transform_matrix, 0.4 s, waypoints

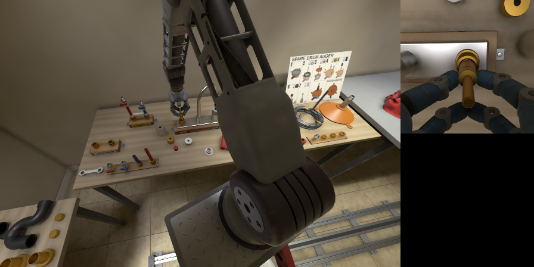R 772 -22 124, -1 0 -100, 29 96 0, 14, tips 19 -14 147, 18 16 147, -18 6 143, -18 -6 143. Base. Head -28 54. Camera 199 156 721, 53 -27 -81, -46 -89 0
matrix: -0.957 0.290 -0.005 0.772 0.290 0.957 -0.003 -0.022 0.004 -0.004 -1.000 0.124; gripper: 0.014; thumb: 0.019 -0.014 0.147; index: 0.018 0.016 0.147; middle: -0.018 0.006 0.143; ring: -0.018 -0.006 0.143
base: 0.000 0.000 0.000
head: -0.481 0.936

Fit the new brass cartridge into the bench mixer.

matrix: -0.957 0.290 -0.005 0.773 0.290 0.957 -0.003 -0.022 0.004 -0.004 -1.000 0.114; gripper: 0.000; thumb: 0.019 -0.001 0.142; index: 0.018 -0.003 0.139; middle: -0.018 -0.002 0.140; ring: -0.018 0.001 0.141
head: -0.483 0.936
